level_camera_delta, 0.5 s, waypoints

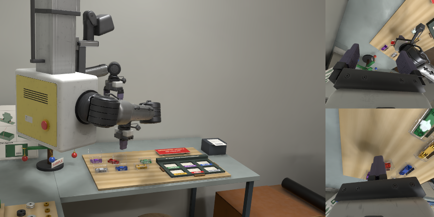R -175 648 1887, 0 100 0, 82 0 -57, 0. L -256 408 2017, 0 100 0, 79 0 -62, 94. Base. Camera 1493, 1 22 98, 100 -7 0

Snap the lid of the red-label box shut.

R474506461500500500500 L500500500 B500500500
